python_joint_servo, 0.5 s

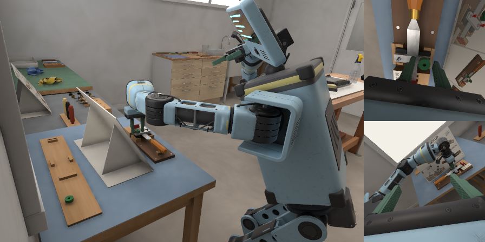R joints 103 38 -24 136 -91 78 52, 368 -72 418, 40 84 -37, 78 -52 -34, 110. L joints 114 22 -90 58 -91 88 -168, 646 185 69, 0 0 -100, 42 91 -1, 38. Torso joints 408. Base. Camera -88 932 567, 50 -77 -39, -82 -56 7
right.servo_j([1.795, 0.656, -0.421, 2.377, -1.583, 1.364, 0.912])
right.gripper.move(0.110)
left.servo_j([1.997, 0.376, -1.578, 1.019, -1.583, 1.535, -2.933])
left.gripper.move(0.038)
torso.move(0.408)
base.move(0.000, 0.000, 0.000)

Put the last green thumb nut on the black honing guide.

right.servo_j([1.796, 0.655, -0.422, 2.377, -1.584, 1.364, 0.913])
left.servo_j([2.040, 0.421, -1.561, 1.128, -1.564, 1.585, -2.807])
left.gripper.move(0.041)
